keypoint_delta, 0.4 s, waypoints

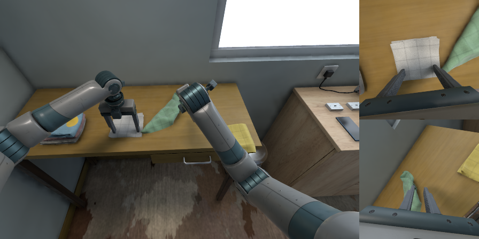R 38 541 539, -1 78 63, 51 54 -66, 30. L -243 632 490, 0 100 0, 100 0 5, 96. Base. Head -3 49. Camera 1488, 0 75 66, 100 0 0

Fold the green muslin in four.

R478481549509526476490519460 L496502464503499500503502500 B500500500
